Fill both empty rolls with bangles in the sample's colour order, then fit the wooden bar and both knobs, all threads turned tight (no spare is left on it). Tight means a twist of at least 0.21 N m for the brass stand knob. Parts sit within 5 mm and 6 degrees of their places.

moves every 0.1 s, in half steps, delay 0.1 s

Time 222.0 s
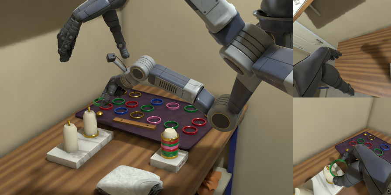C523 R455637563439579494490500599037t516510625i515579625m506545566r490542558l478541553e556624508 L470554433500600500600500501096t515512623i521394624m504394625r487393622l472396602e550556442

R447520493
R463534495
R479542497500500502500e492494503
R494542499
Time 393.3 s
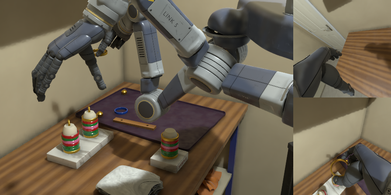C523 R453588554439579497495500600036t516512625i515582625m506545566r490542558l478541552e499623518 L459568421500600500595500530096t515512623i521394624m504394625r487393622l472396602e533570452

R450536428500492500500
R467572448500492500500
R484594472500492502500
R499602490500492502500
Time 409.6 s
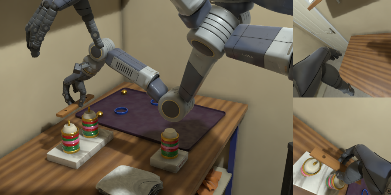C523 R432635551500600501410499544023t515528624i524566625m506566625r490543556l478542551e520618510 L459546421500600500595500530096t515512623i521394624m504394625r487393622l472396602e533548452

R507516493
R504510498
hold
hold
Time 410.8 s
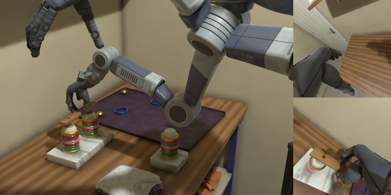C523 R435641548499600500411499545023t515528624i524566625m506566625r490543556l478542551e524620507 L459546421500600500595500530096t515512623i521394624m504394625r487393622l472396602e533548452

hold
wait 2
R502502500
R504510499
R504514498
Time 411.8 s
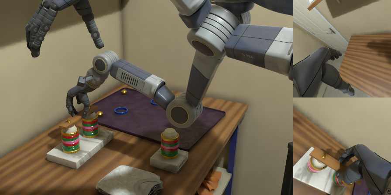C523 R434645548499600500411499545023t515528624i524566625m506566625r490543556l478542551e525621507 L459546421500600500595500530096t515512623i521394624m504394625r487393622l472396602e533548452

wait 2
Rt501508498i499496499m500496498
Rt500499500i500499500m500499500
Rt500498500i500502500m500502500
Rt500498500i500503500m500503500
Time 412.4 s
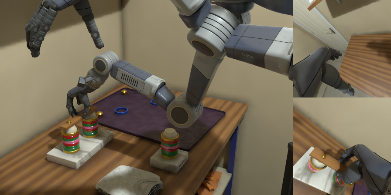C523 R435645548499600500411499545024t515527624i524566625m507566625r490543556l478542551e525621507 L459546421500600500595500530096t515512623i521394624m504394625r487393622l472396602e533548452

Rt500497500i500504500m500504500
Rt500493500i500507500m500508500r500499502l500499501
R502498498i500506500r501496503l501497503
Rm500504500r500499505l501498505
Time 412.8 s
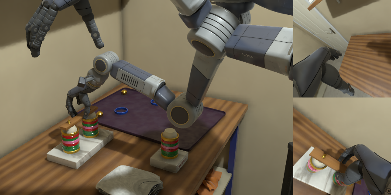C523 R435645548499600500411499545033t515523624i524571626m507571625r490543556l478541551e525621507 L459546421500600500595500530096t515512623i521394624m504394625r487393622l472396602e533548452

Rr500499504
Rr500500506l500500502
R504482501t500493500i500508500m500507500l500500502
R505456509500502502500t500491500i500509500m500509500r500500504
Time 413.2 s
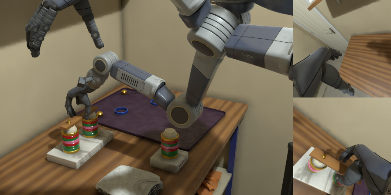C523 R435645548499600500411499545042t515518624i524575625m507575625r490541562l478539556e525621507 L459546421500600500595500530096t515512623i521394624m504394625r487393622l472396602e533548452

R506440533499510506500r500500502l501500502
R511442567496520513500
R514454591494524515500l500500502
R515466601494526517500l500500502
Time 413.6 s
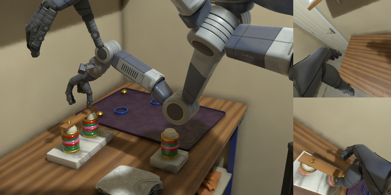C523 R435635556494600499415496552059t515510624i524584625m507584625r490540566l479539558e522619510 L459546420500600500595500530096t515512623i521394624m504394625r487393622l472396602e533548452

R516472605494526517500
R518474607494526517500
R524474604496526517500e491482539
R533474601496528517500
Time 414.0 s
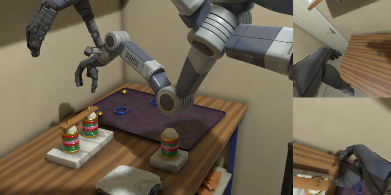C523 R438628580481598496427489568059t515509624i524584625m507584625r490540566l479539560e518615517 L459546421500600500595500530096t515512623i521394624m504394625r487393622l472396602e533548452

R541472598494528517500
R549472595494526517500
R556474592496526517500
R562474587496526517500
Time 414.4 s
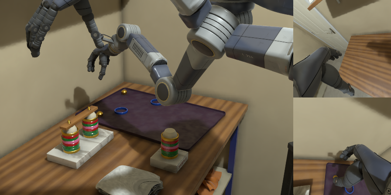C523 R445623602468595497445484582059t515509624i524584625m507584625r490540566l479539560e517612525 L459546421500600500595500530096t515512623i521394624m504394625r487393622l472396602e533548452

R565472584496526517500
R569474582494528517500
R573476577494528517500
R576474575496526517500
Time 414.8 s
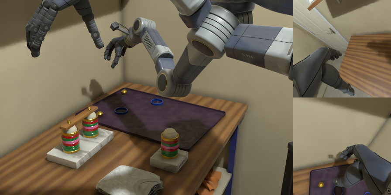C523 R459617621456590500465483592059t515509624i524584625m507584625r490540566l479539560e518608532 L459546421500600500595500530096t515512623i521394624m504394625r487393622l472396602e533548452

R580476572496526517500
R584474572496526517500
R581476566496526515500
R572478557496524513500
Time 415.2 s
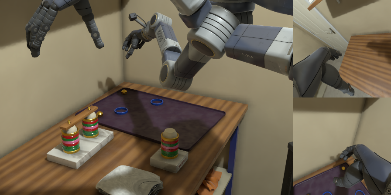C523 R476612639446584507486483598059t515509624i524584625m507584625r490540566l479539560e520604539 L459546421500600500595500530096t515512623i521394624m504394625r487393622l472396602e533548452

R552484540495516511500
R526492517499508504500
hold
hold
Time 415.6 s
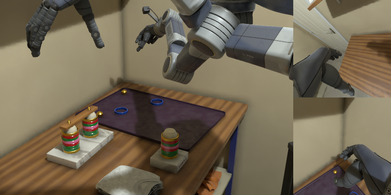C523 R486609648441580511500486599059t515509624i524584625m507584625r490540566l479539560e522600544 L459546421500600500595500530096t515512623i521394624m504394625r487393622l472396602e533548452

hold
hold
Ri500501500
Rt500498501i499504501m499495498
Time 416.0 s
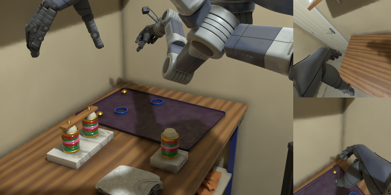C523 R486609648441580512500485599059t515509624i524584625m507584625r490540566l479539560e522601543 L459546421500600500595500530096t515512623i521394624m504394625r487393622l472396602e533548452

Rt500491501i496511501m498481489
Rt500484500i494517499m499463469
Rt501482498i494516497m500467460
Ri495510498m502481463
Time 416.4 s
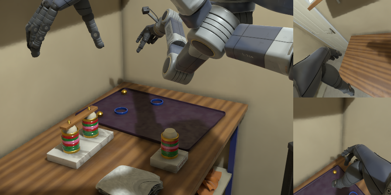C523 R486609648441580512500485599064t515497625i519599626m505554604r490540566l479539560e522601543 L459546421500600500595500530096t515512623i521394624m504394625r487393622l472396602e533548452

hold
hold
Rt500499500m500500497
hold
R502496498
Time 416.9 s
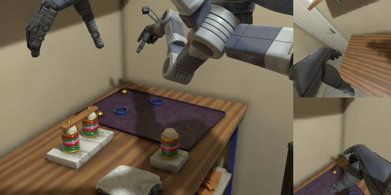C523 R486609648441580512500485599071t515488623i515605624m506543575r490540566l479539560e522601543 L459546421500600500595500530096t515512623i521394624m504394625r487393622l472396602e533548452

R498494498500500502500
R490490501e505496505
R480484503501500504500e509494511
R471476506499502506500e508490513
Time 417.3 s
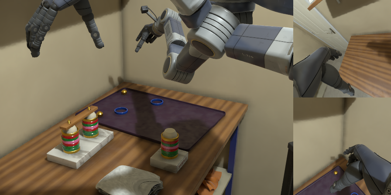C523 R484608648440579512500485599071t515488623i515605624m506543574r490540566l479539560e522600544 L459546421500600500595500530096t515512623i521394624m504394625r487393622l472396602e533548452

R463470507497504508500e506486517
R455466508497504508500e509482519
R450468506497506508500e513480521
R450468506497508510500e515478522
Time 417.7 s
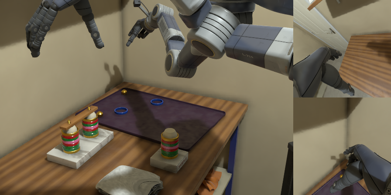C523 R474601650436576512503487599071t515488623i515605624m506543574r490540566l479539560e524598547 L459546421500600500595500530096t515512623i521394624m504394625r487393622l472396602e533548452

R452474506495508511500e515476524
R455478510495510511500e516472528
R463484511495512511500e518472528
R474492514495514509500e519470526
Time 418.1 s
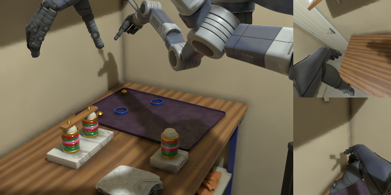C523 R463596653432572514511491599071t515488623i515605624m506543574r490540566l479539560e528593553 L459546421500600500595500530096t515512623i521394624m504394625r487393622l472396602e533548452

R484498516493516509500e519468526
R495500521495518509500e519466526
R507504523497518506500e519466524
R516506526497518506500e517468520
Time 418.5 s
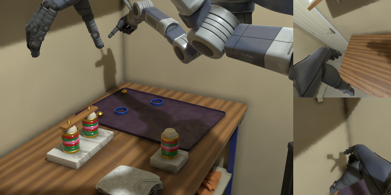C523 R459597657430568520524496597071t515488623i515605624m506543574r490540566l479539560e532586558 L459546421500600500595500530096t515512623i521394624m504394625r487393622l472396602e533548452

R524506527497518506500e514470518
R528504527499518506500e514472516
R529502524501516504500e512474513
R529502520501514504500e509480509
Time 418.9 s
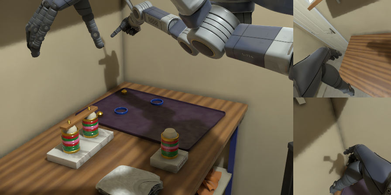C523 R464598664430566529537499593071t515488623i515605624m506543574r490540566l479539560e537580562 L459546421500600500595500530096t515512623i521394624m504394625r487393622l472396602e533548452

R524500515500510502500e505482507
R515498508500506502500e501488504
R510498503
R506498499500502500500
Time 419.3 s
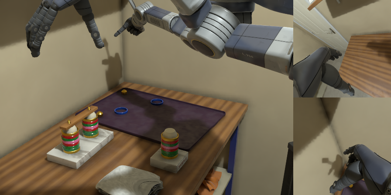C523 R468599668431564533543500590071t515488623i515605624m506543574r490540566l479539560e539577564 L459546421500600500595500530096t515512623i521394624m504394625r487393622l472396602e533548452

hold
hold
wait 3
R503496496
hold
